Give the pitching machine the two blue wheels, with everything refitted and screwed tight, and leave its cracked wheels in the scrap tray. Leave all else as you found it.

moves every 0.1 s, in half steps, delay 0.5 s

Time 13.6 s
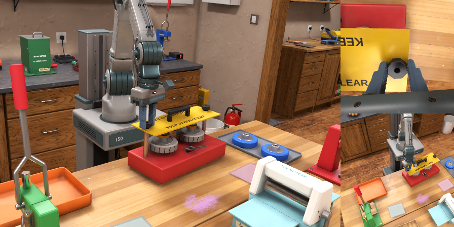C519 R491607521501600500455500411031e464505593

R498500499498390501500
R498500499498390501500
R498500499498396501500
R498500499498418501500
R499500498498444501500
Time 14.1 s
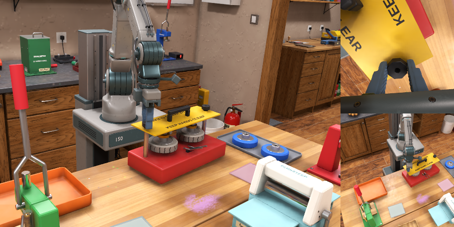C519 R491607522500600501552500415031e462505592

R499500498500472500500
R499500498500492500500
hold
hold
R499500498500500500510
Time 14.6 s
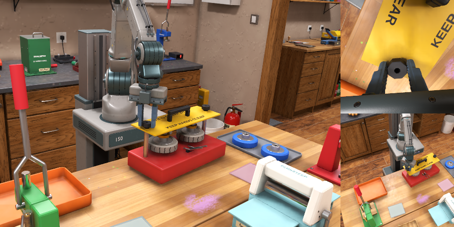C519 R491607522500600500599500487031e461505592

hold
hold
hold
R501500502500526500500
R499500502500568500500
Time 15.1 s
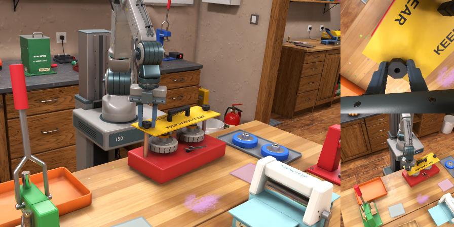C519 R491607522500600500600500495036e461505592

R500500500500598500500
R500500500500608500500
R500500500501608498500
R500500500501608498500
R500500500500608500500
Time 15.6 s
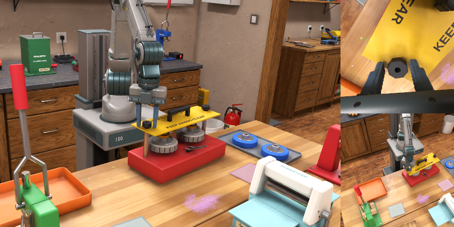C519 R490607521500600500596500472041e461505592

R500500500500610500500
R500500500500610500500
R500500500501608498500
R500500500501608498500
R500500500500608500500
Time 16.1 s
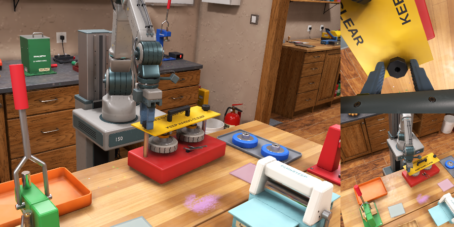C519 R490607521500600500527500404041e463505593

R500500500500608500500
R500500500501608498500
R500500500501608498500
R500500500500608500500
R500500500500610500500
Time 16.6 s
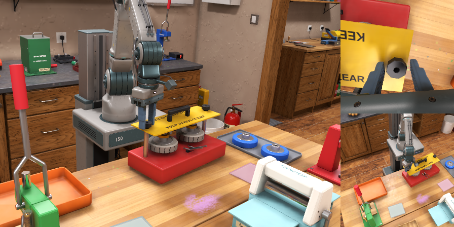C519 R490607521500600500431500427041e465505593

R500500500501610498500
R500500500501608498500
R500500500500608500500
R500500500498608499500
R500498500499608498500
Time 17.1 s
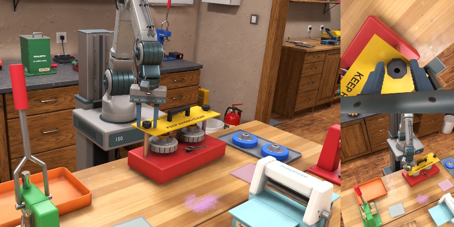C519 R491607521500600500402500521041e466505594

R499498502501608498500e498500501
R500500500500608500500
R500500500500610500500
R502500501501608498500
R500500500501594498500
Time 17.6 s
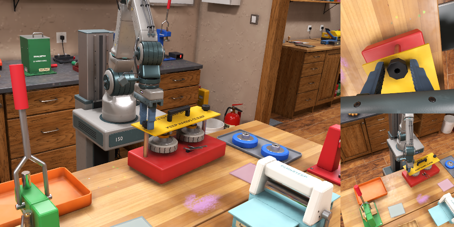C519 R491607521500600500467501594041e468505594

R498500499500570500500
R500500500500542500500
R500500500500518500500
hold
hold
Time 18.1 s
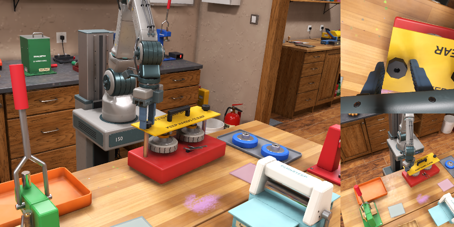C519 R491607522500600500560500580041e469505595

R500500500498498499460
hold
R500500500500500500500
hold
R500500500500476500500
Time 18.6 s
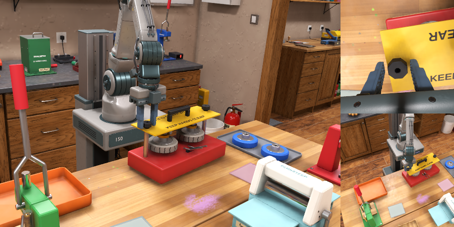C519 R490607521500600500575500567041e469505595

R500500500499432502500
R498500499499402502500
R498500499499392502500
R498500499499392502500
R498500499499392502500
R500500500499392504500
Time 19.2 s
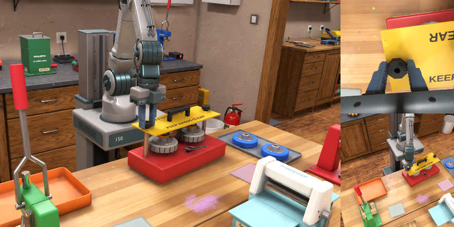C519 R491607522500600500564500577031e469505595

R500500500497390503500
R500500500498390501500
R500500500500392500500
R500500500499392502500
R498500499499392502500
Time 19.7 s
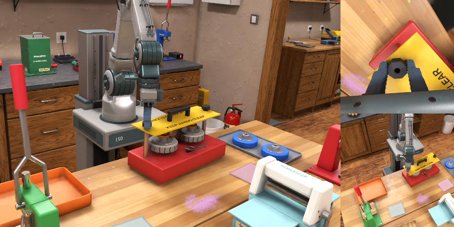C519 R491607522501600500470500595031e467505594

R498500499499390502500
R498500499499390502500
R498500499499392502500
R498500499499392502500
R498500499499392502500
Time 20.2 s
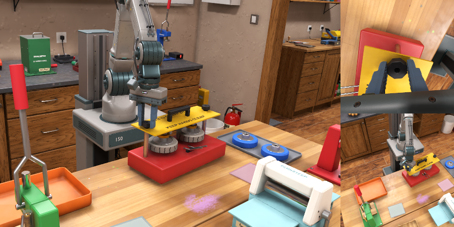C519 R491607521500600500403500523031e466505594

R498500499498392501500
R498500499497390503500
R498500499497390503500
R498500499498392501500
R498500499498392501500
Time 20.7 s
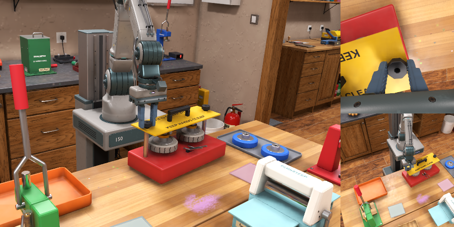C519 R491607521501600500430501429031e464505593

R498500499498392501500
R498500499498392501500
R498498499498390501500
R498498499498390501500
R498498499498406501500
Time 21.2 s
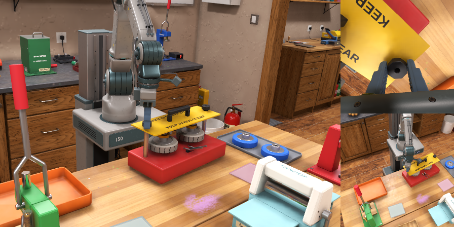C519 R491607522501600501524501403031e463505592

R498500499498430501500
R498500499498458499500
R498500499500482500500
hold
hold
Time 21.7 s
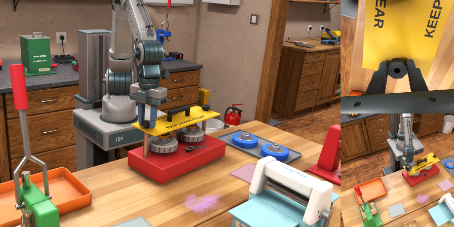C519 R491607522500600500595500469031e461505592

R498500499500502500510
hold
hold
hold
R502498501500508500500
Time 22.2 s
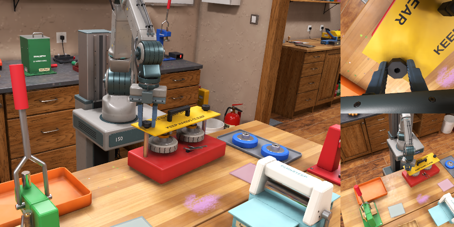C519 R491607522500600500600500496031e461505592

R500498500500546500500
R500500500500586500500
R502500501501604498500
R500500500499608498500
R500500500500608500500
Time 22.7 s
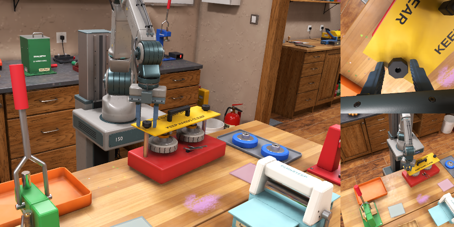C519 R490607522500600500600500494041e461505592

R500500500500608500500
R500502500500610500500
R500500500501610498500
R500500500501608498500
R500500500501608498500
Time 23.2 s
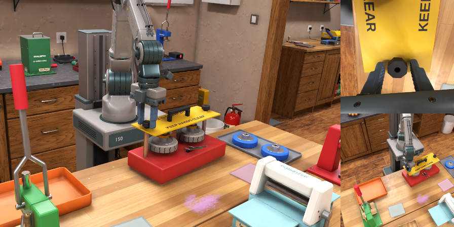C519 R490607521500600499563499422041e463505593

R500500500500608500500
R500500500500608500500
R500500500501608498500
R500500500501608498500
R500500500501608498500
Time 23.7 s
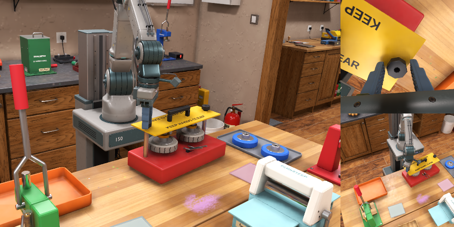C519 R491607521500600500466500406041e464505593

R500500500501610498500
R500500500500610500500
R500500500500608500500
R500500500501608498500
R500500500501608498500
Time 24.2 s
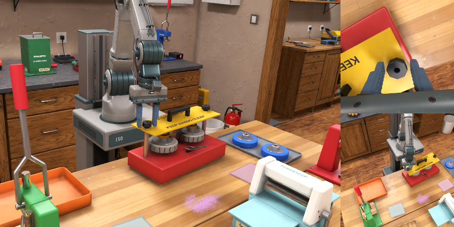C519 R491607521500600500402500480041e466505594

R500500500500608500500
R500500500500608500500e498498501
R500500500499608498500
R498498499499610498500
R500500500500610500500
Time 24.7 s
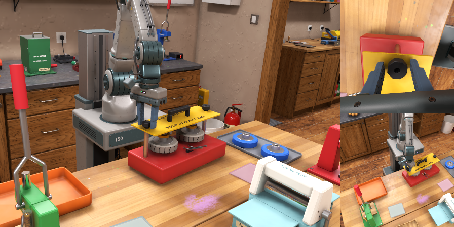C519 R491607521500600500432500574041e467505594

R500500500500604500500
R500500500500582500500
R499500502500556500500
R500500500500528500500
hold
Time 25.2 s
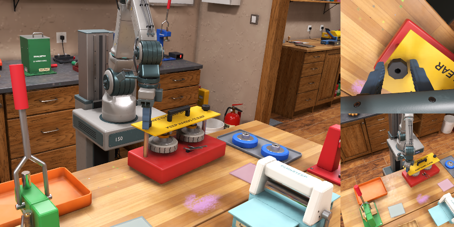C519 R491607521500600500528500596041e468505595

hold
R502500501500500500460
hold
R500500500
hold
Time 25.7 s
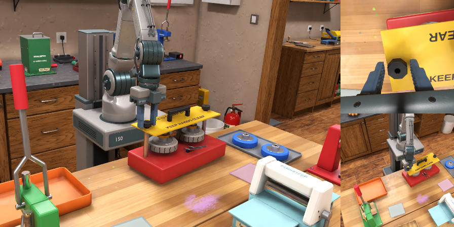C519 R490607521500600500574500567041e469505595

R498500499500492500500
R498500499500454500500
R498500499500414500500
R498500499500396500500
R500500500499392502500
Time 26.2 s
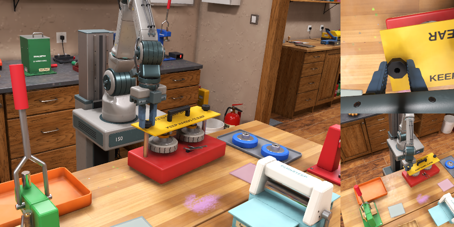C519 R491607522500600500574500567030e469505595

R500500500499392502500
R500500500499390502500
R498500499499390502500
R498500499499392502500
R498500499499392502500
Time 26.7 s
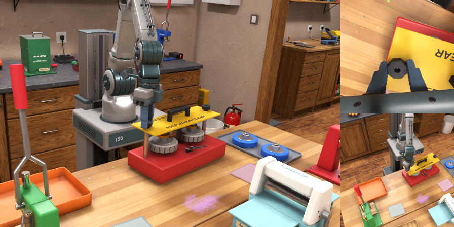C519 R491607522500600500520500598030e468505594

R498500499499390502500
R498500499499390502500
R498500499499392502500
R498500499499392502500
R498500499498392501500
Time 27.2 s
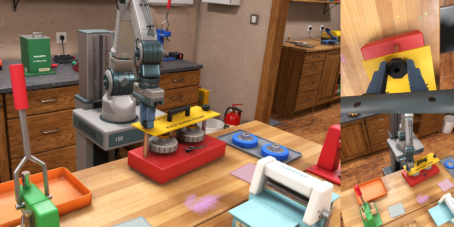C519 R491607521500600500427500568030e466505594

R498500499498392501500
R498500499499392502500
R498500499499390502500
R498500499499390502500
R498500499499392504500
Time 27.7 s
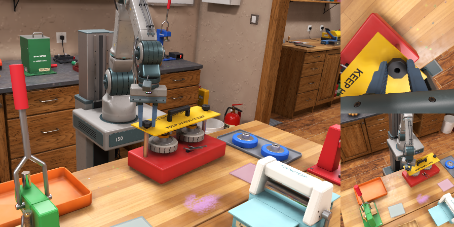C519 R491607521500600500404500473030e465505593

R498500499497392503500
R498500499498392501500
R498500499498390501500
R498500499498390501500
R498498499498392501500
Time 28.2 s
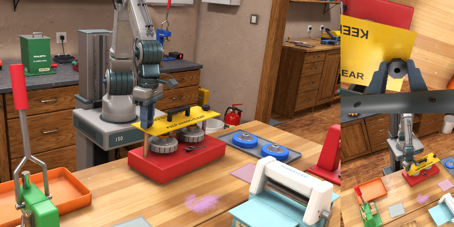C519 R491607522501600500474501404030e463505593

R498498499498392501500
R498498499498396501500
R498498499498418501500
R498500499498444501500
R498500499498470499500
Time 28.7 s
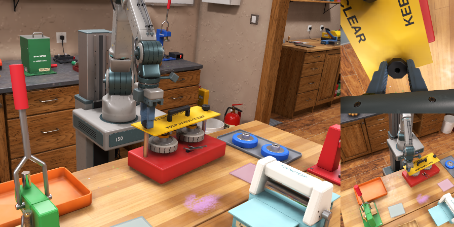C519 R491607522500600501569500427030e462505592

hold
hold
hold
R498500499498500499511
hold
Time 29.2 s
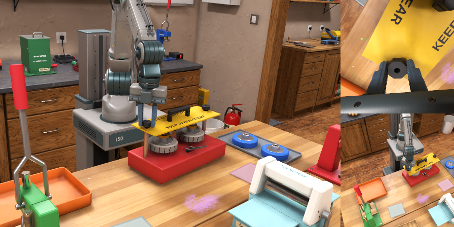C519 R491607522500600500600500493030e461505592

hold
hold
R502500501500526500500
R500500500500570500500
R500498500501598498500
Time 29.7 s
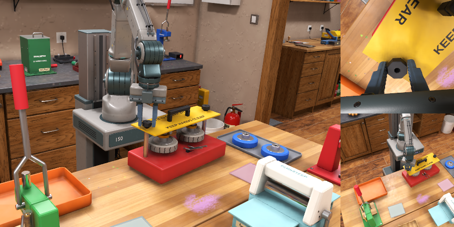C519 R490607521500600500600500496041e461505592

R502498501501606498500
R500500500500608500500
R500502500500610500500
R500500500501608498500
R500500500501608498500
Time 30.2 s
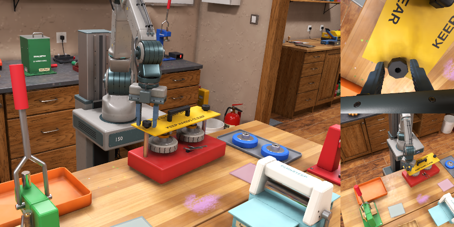C519 R490607521500600500593500462041e462505593

R500500500500608500500
R500500500500608500500
R500500500501610498500
R500500500501610498500
R500500500500608500500
